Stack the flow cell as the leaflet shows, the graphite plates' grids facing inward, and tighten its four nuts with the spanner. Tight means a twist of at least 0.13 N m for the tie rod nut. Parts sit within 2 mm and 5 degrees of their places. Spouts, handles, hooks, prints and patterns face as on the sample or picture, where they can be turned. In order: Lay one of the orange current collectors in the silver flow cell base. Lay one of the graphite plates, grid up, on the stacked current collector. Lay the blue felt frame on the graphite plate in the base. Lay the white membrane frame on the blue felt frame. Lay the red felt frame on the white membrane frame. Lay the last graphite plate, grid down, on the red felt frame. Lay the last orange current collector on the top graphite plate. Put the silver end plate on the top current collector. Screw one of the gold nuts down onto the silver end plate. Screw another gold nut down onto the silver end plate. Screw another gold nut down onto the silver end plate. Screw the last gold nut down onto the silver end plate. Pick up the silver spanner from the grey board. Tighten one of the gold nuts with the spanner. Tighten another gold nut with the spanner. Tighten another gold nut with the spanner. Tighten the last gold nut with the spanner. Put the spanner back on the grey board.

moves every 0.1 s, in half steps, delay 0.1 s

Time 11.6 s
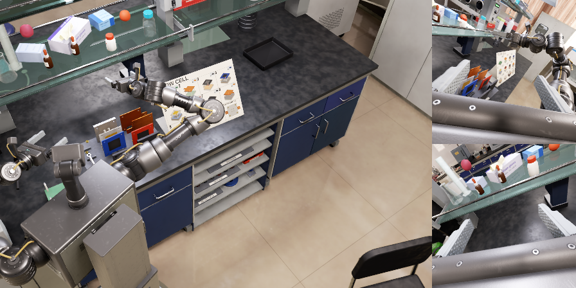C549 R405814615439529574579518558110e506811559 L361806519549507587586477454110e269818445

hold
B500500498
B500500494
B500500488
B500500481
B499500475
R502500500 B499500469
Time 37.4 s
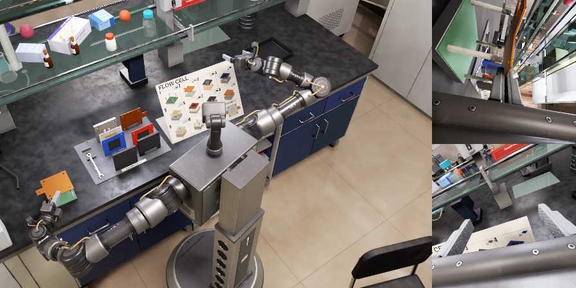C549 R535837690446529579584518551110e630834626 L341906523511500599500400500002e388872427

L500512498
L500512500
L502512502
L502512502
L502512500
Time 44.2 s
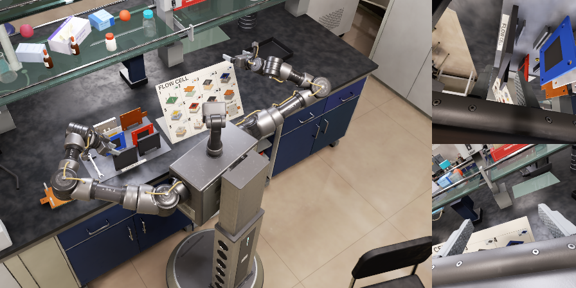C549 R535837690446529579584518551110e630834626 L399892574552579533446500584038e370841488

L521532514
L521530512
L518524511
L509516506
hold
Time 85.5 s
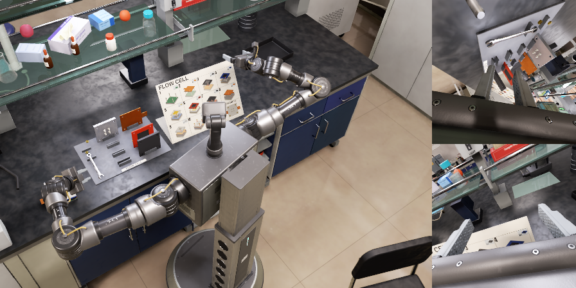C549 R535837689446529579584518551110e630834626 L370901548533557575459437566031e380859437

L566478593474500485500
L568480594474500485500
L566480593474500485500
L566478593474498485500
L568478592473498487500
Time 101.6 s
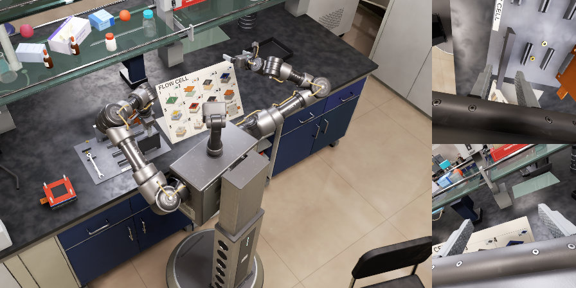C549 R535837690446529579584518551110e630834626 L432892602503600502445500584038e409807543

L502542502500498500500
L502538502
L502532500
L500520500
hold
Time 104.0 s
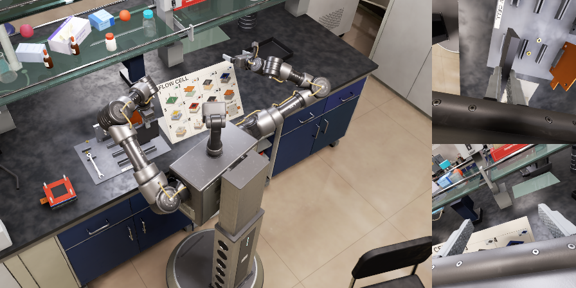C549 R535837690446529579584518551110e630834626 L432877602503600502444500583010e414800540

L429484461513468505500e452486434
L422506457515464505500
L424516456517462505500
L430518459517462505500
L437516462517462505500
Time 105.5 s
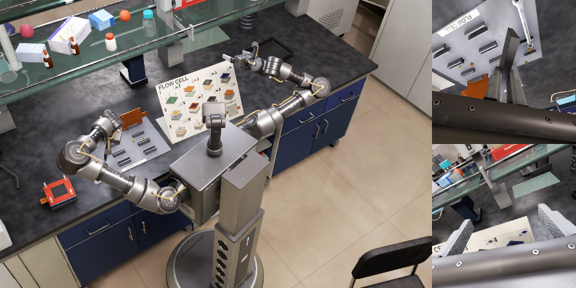C549 R535837690446529579584518551110e630834626 L389882575479589540403476501010e383807494

L459508468525466493500
L461508467525468493500
L461508467525470493500
L463506467527470492500
L463506467529470490500
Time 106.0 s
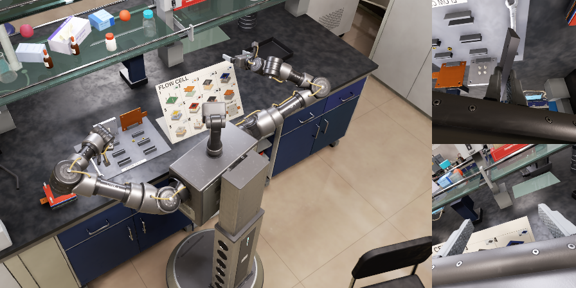C549 R535837690446529579584518551110e630834626 L379884567471581551406485470010e378816478

L465506468529470490500
L465508468528470488500
L467506470528472488500
L467506470528474488500
L469506469530474488500
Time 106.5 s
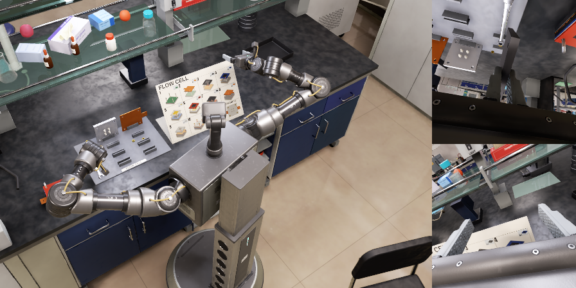C549 R535837690446529579584518551110e630834626 L370886560464571561416504446010e376827462

L469508468532474487500
L469508468532476485500
L471508469532478485500
L471508469531478483500
L471508469533478483500
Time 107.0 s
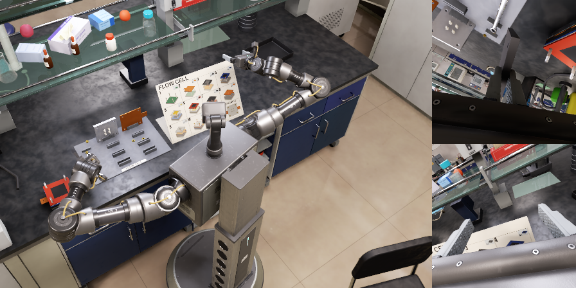C549 R535837690446529579584518551110e630834626 L363888552458558570430529434010e378841445

L473510469533480483500
L473510469534480485500
L474510471533482483500
L474508471533482483500
L476508470535484481500
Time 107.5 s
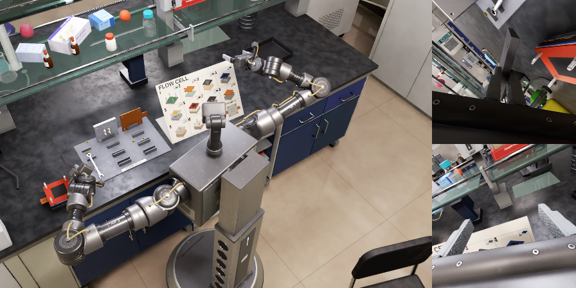C549 R535837689446529579584518551110e630834626 L356891545454545577448556436010e385853430

L475508468535484481500
L475508468535486481500
L478508470535488481500
L478508470537488480500
L478506472537490480500
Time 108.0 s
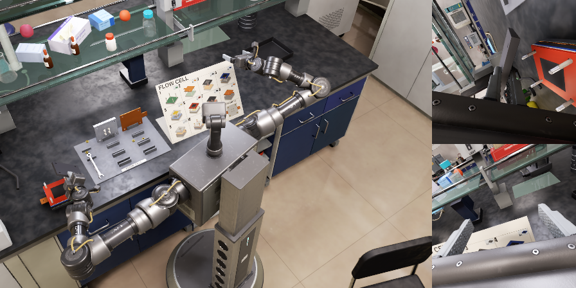C549 R535837689446529579584518551110e630834626 L350893538450530581466580450010e393859420

L480506469537490480500
L480506471537492480500
L480508469536492478500
L478506472534494479500
L480508471534494479500
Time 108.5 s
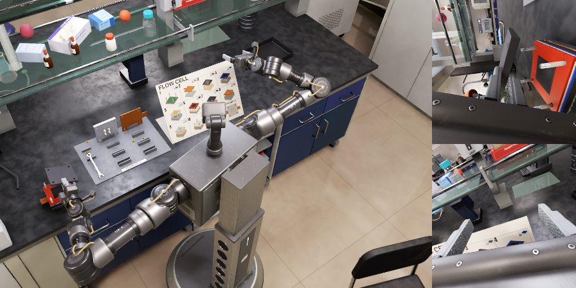C549 R535837690446529579584518551110e630834626 L345896531448514584485596475010e396861416

L482510473535496481500
L485522476531496483500
L486536482524498487500
L492538489
L497532496505500497500
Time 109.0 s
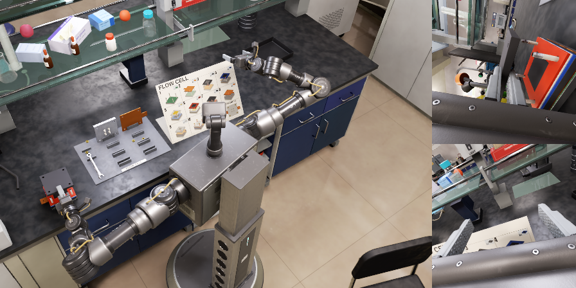C549 R535837689446529579584518551110e630834626 L341901525447501584500600499010e394863418

L502516500
hold
hold
hold
L498504498
L496508499502500502500
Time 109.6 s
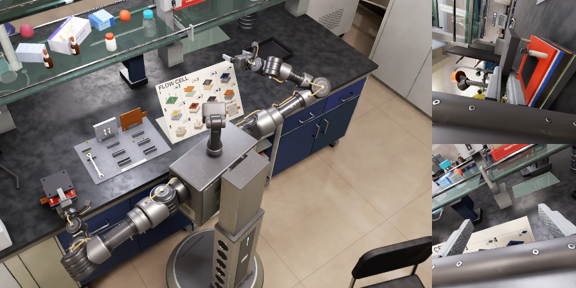C549 R535837690446529579584518551110e630834626 L341904525446501584500600500010e392864420

L498512498
L500512500
L500514500
L500514500
L500512500
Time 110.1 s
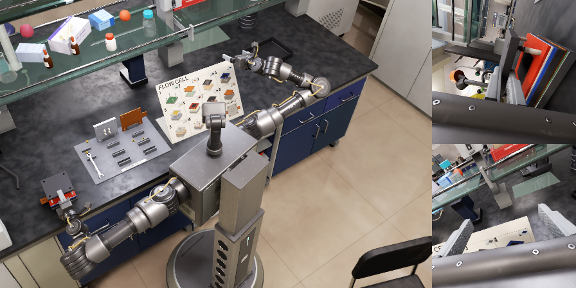C549 R535837690446529579584518551110e630834626 L340907524446500584500600500010e391865422

L500514500
L500514500
L500512500e499510504
L500508500
hold
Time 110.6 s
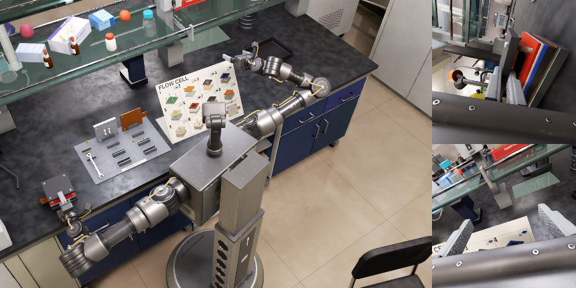C549 R535837690446529579584518551110e630834626 L340910524446499584499600500010e389867424

hold
hold
L502504500499498496500
L502502500499494496500
L502500500
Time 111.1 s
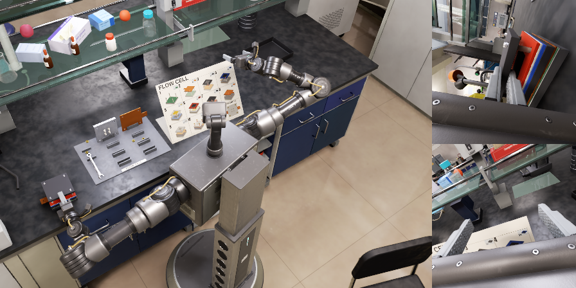C549 R535837690446529579584518551110e630834626 L341911524446500584499600500010e389868424

L502496502502496500500
hold
L500496500502500502500
hold
L500496500502504502500
L498498500500504500500
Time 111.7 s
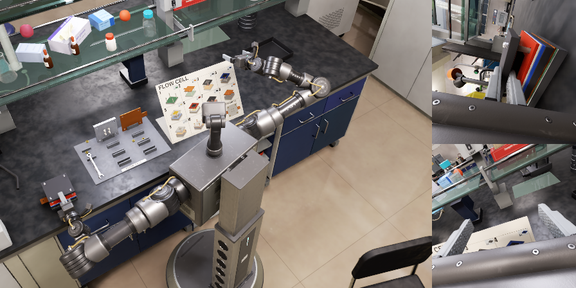C549 R535837690446529579584518551110e630834626 L341911524445500583500600500010e389868424

L498498498500506500500
L498498498500506500500
hold
hold
L500498500502500502500
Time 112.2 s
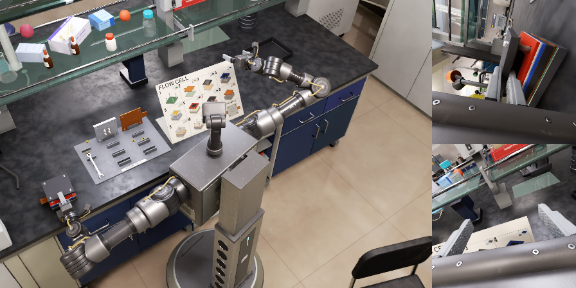C549 R535837690446529579584518551110e630834626 L340911524448500585500600500010e390867423

L500500502502498502500
L502500502502496500500
L502502502500498500500
L502502500
hold
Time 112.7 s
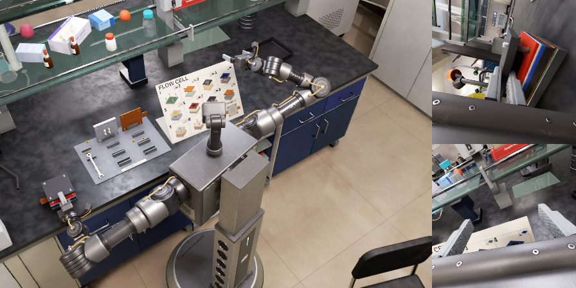C549 R535837690446529579584518551110e630834626 L340911524446500584500600500010e390867424

hold
hold
L500498500498500498510
L500496500493500497509
L500494500493500495500
L500496500491500496500
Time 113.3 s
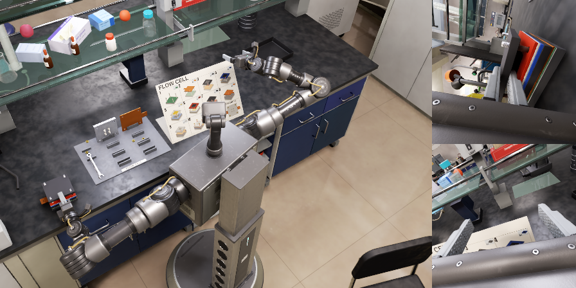C549 R535837690446529579584518551110e630834626 L340911524446502584501600498020e390867423

L502498500488500492500
L502498500486500491500
L502498498489500494500
L502498498
L502498498500500500500
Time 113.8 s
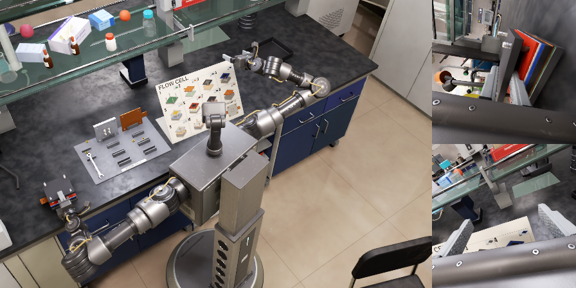C549 R535837690446529579584518551110e630834626 L340911524447514584507599488020e393864419

hold
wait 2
Le502502500
Le502502500
Le502502500
Le502500500
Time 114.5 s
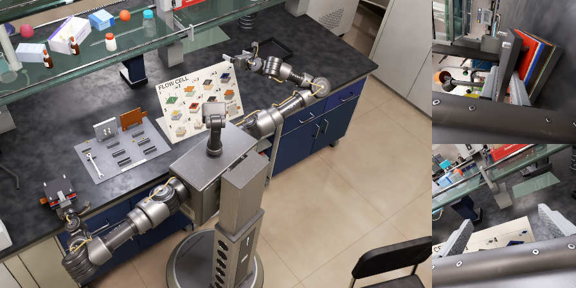C549 R535837690446529579584518551110e630834626 L340911524447514584507599488020e393864419

Le500500500
Le500500500
Le500500500
Le500500500
Le500500500
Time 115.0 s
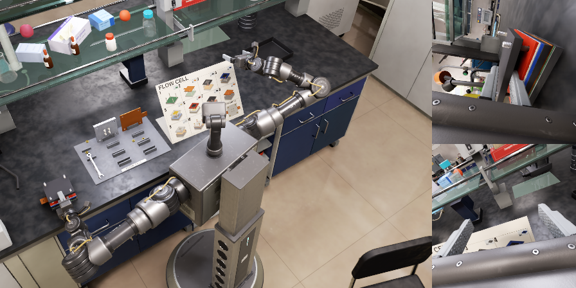C549 R535837690446529579584518551110e630834626 L340911524447514584507599488020e394864419

Le500500500
Le500500500
Le500500500
Le500500500
Le500500500
Le500500500
Le502500500
Le523534481
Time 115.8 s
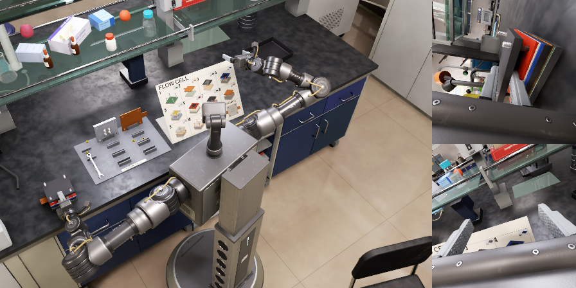C549 R535837690446529579584518551110e630834626 L340911524447514584507599488020e393864419

Le528540476
Le533548473
Le542560467
Le553574461
Le568588452
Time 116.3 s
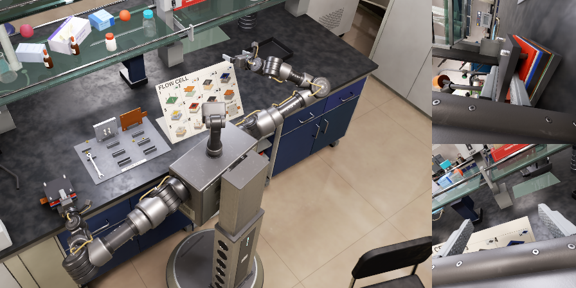C549 R534837689446529579584518551110e630834626 L342912528449514585507599488020e394866419

Le583602446
L480494453498490502504e593612445
L477494446489488498500e581576447
L478496441478488492500e554516454
L483496448469490486500e518454470
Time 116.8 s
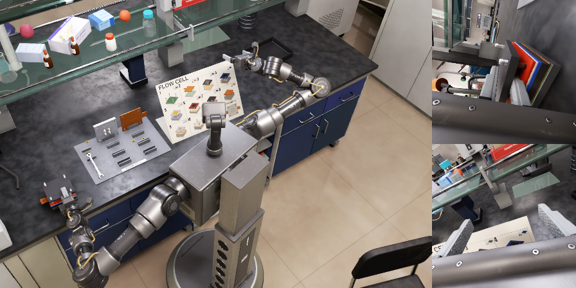C549 R535837690446529579584518551110e630834626 L342912529449515585509599487024e400880416

L495498476468496484500
L500498498473500485500
L498500500475500487500e484474509
L500500498479500488500e495516507
L500500492484498491500e507568513
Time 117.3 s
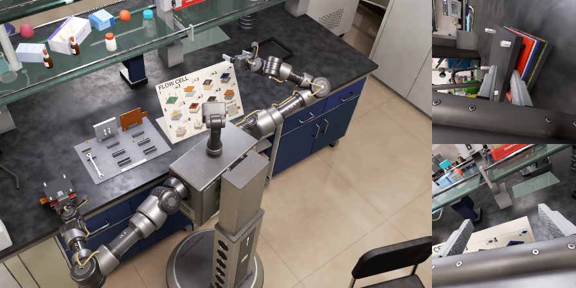C549 R535838690446529579584518551110e630834626 L341912523451542576521591464024e401871413

L502502491486500493500e512604520
L507506493e513594522
L507512494e513560514
L509514492e515530501
L508510488e515518495
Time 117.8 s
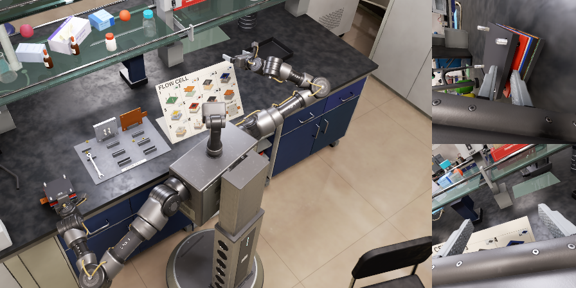C549 R535837690446529579584518551110e630834626 L342914521453549573525587457024e403888416

L511502484
L512496479
L509496486
L505498493
hold
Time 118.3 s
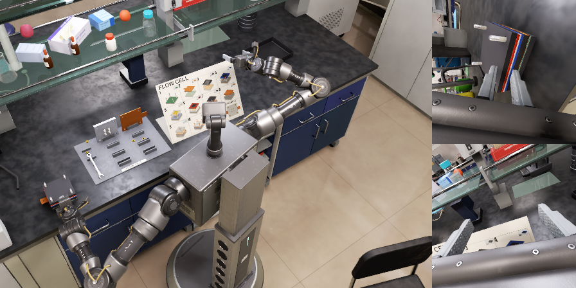C549 R535837689446529579584518551110e630835626 L344914518453549573525587457024e407891414

hold
hold
L503478495e498498502
L507458493498502500505e497536523
L509448502491510506500e480522531
L510454518484520511500
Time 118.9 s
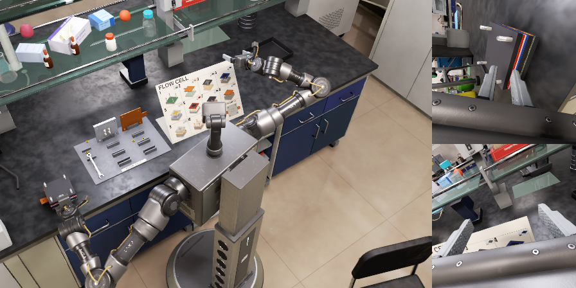C549 R535837689446529579584518551110e630834626 L345909517453550573524587456024e407893415

L508462527479526517500
L509470533477530519500
L507474535479532518500
L507474535479532518500
L506478531481530518500e465428517
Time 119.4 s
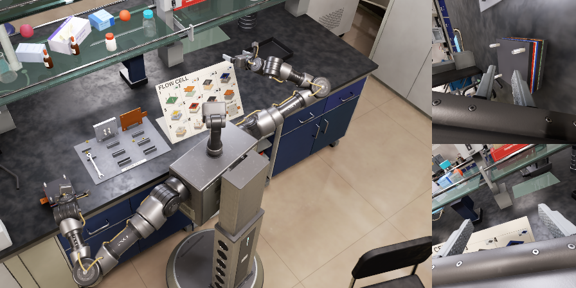C549 R535837690446529579584518551110e630834626 L347901524463557574500579439029e397881419

L506482527483530518500e469472527
L506486531483532518500e464512546
L507490533483532518500e462526555
L507488535483534518500
L509490535483534518500
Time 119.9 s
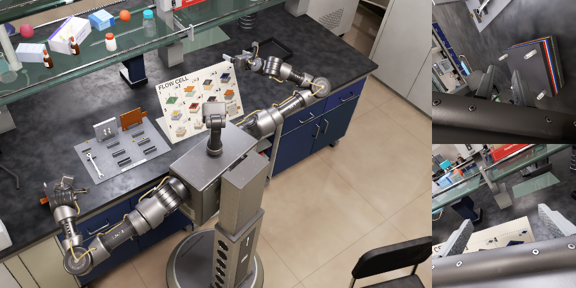C549 R535837689446529579584518551110e630834626 L348897532473563573472567432029e389874427

L509488535486536519500e466492552
L507490535486536519500e470480543
L507490533487536517500e473472538
L507490535487536517500e473470540
L507490533487536519500e475470540
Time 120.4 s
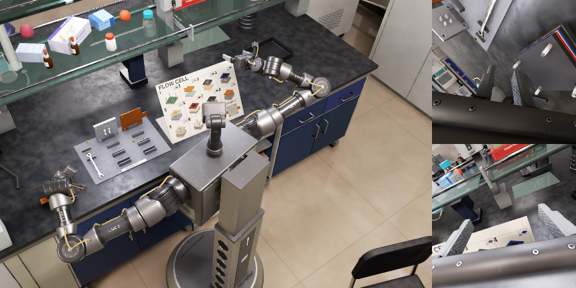C549 R535837689446529579584518551110e630834626 L350895540485568571442553437029e381873439

L509490533489538518500e476470542
L509488533491538518500e479472539
L507490533491538516500e481468538
Re501494496 L507490533493538516500e479462537
L507490533493538516500e483460538
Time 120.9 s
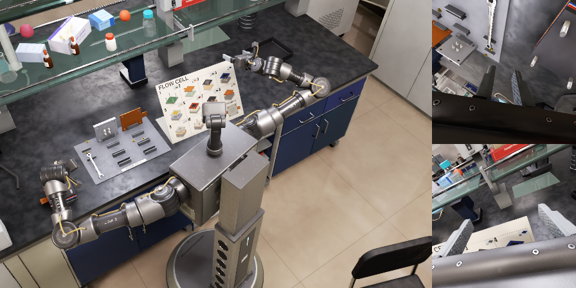C549 R535837689446529579584518551110e630835626 L352892548497573568418537456029e375866448

L509488533495538517500e485462536
L509488533495538517500e487460537
L509488533497538517500e491458536
L507488533497540515500e490454541
L507490533497540515500e490456543
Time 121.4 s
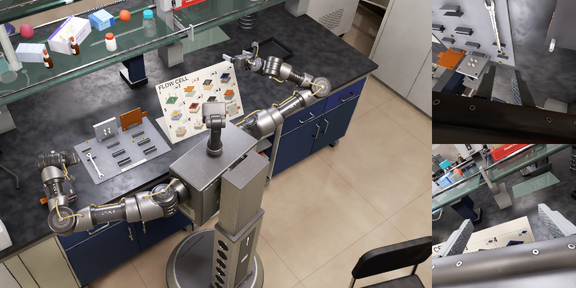C549 R535837690446529579584518551110e630834626 L354890556508576565404524484029e372856457

L506490531499540515500e493462544
L507488533499540515500e495456544
L506490531501540514500
L509488533501540514500e497462547
L509490533503540514500e500462549
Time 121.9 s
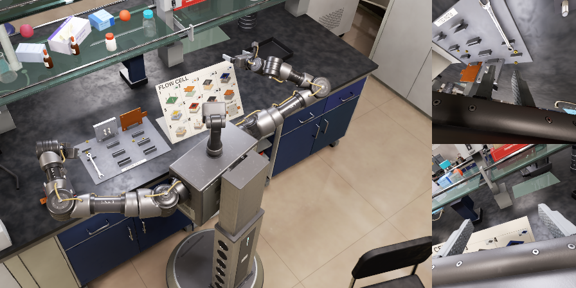C549 R535837690446529579584518551110e630834626 L356887564520578559402512518029e370846468

L507488533505540513500
L506488531504540511500
L506490527504534509500
L505492524504528507500e506468542
L503496514503516505500e506474519
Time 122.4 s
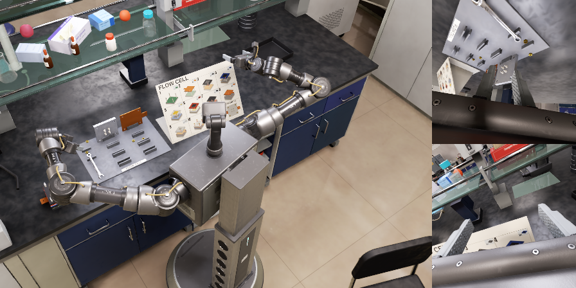C549 R535837690446529579584518551110e630834626 L357884572531579554412502548029e370838482

L503496505501508504500e504484509
L502500500
L500500500500500500500
hold
hold
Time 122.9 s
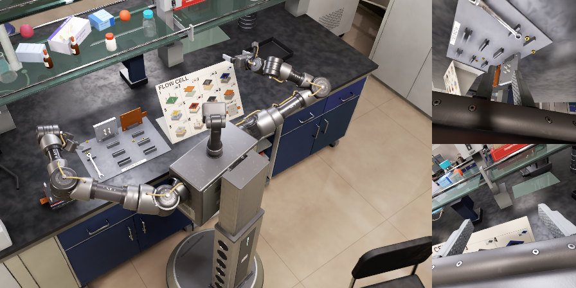C549 R535837690446529579584518551110e630834626 L358884573532579553415500553029e371835484

hold
R500492500e500490498 L500492498e500492500
R500478500e500476498 L500478498e500478500
R500462500e500462498 L500460500e500462500
R500454498e500456500 L500452500e500454500
R502456498e500456500 L502456500e500456500
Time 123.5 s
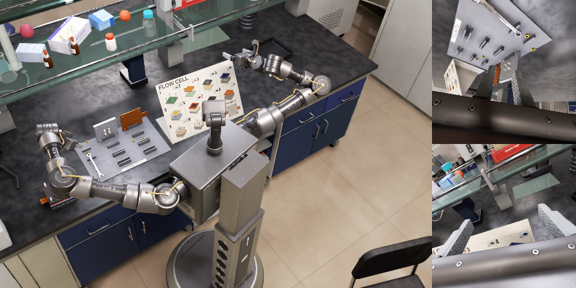C549 R535833690446529579584518551110e630830626 L357880573532579553415500552029e371831484

R500470500e500468500 L500470500e500468500
Re500486502 L500488500
hold
R500500500
hold
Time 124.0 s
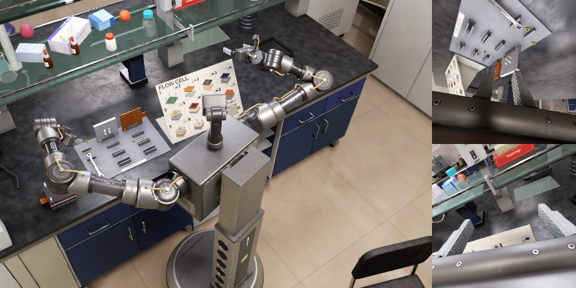C549 R535827690446529579584518551110e630824626 L358874573532579553415500552029e371825484

hold
hold
L500500500 B500500493
B500500479
L502500502 B500500461
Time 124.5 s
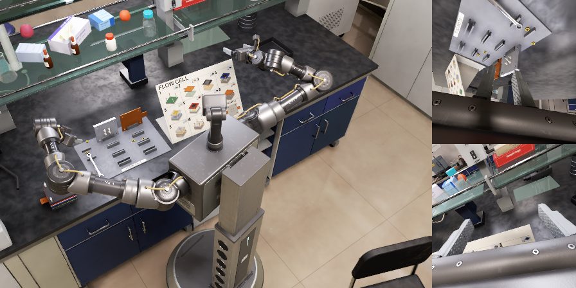C549 R535827689446529579584518551110e631824625 L358874574532579553415500553029e371825485

R506500501 L503498505 B500500446
L505498505 B500500435
B500500429
R502500500 L502500500 B500500425
B500500427
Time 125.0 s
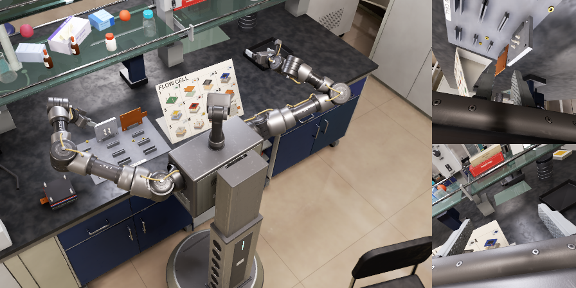C549 R568827684462529588592518534110e649824602 L371874604542579545427500568029e367825514

B500500432
B500500442
B500500455
R496498499 L496500499 B500500470
L495500497
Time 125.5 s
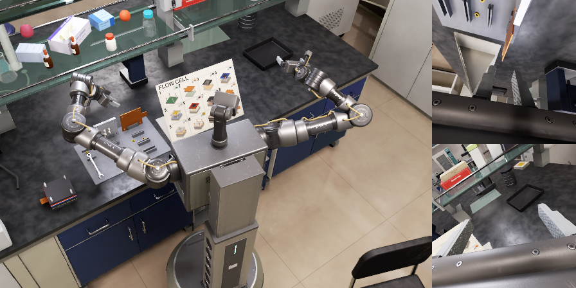C549 R604828669483529594598518512110e664824571 L394874635551579535444500583029e370825548

R494500501 L493500495
L495500497
hold
hold
hold
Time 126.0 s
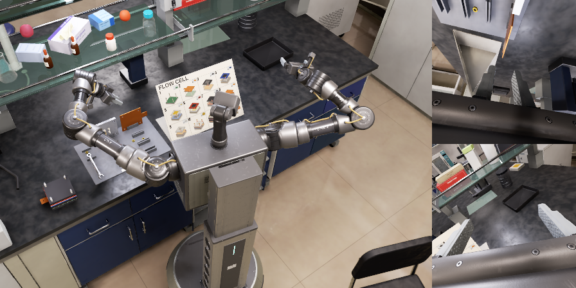C549 R606827667485529595598518510110e665824568 L396874637552579534445500584029e370825551

L500520498
L498544498
L498570500
L503578504500498500500
L511570506
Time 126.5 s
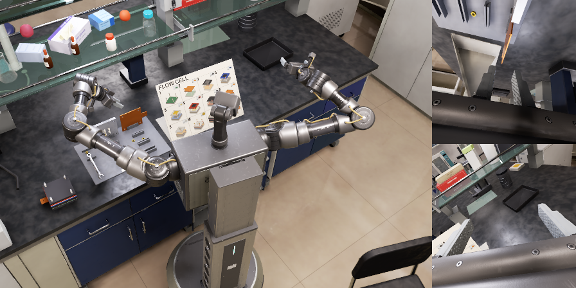C549 R606827667485529595598518510110e665824568 L396881637551579534445500584029e369829551

L516546511
L514522509
hold
hold
hold
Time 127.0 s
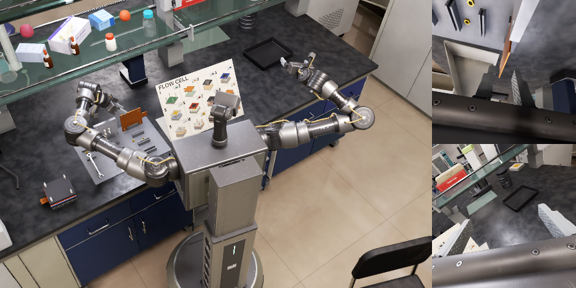C549 R606828667485529595598518510110e665824568 L398892639551579534445500583029e369835552

hold
hold
L509512504
L516526511
L523536514
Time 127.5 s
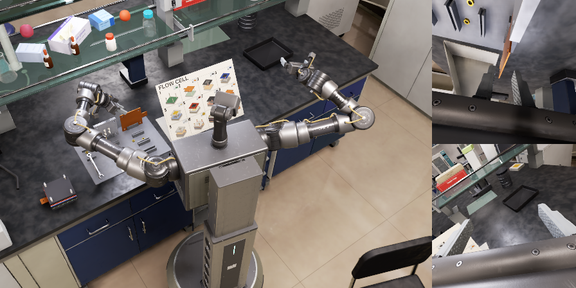C549 R606827667485529595598518510110e665824568 L399893639551579534445500583029e369836552

L521534514
L521530512
L516524511
L509516506
hold
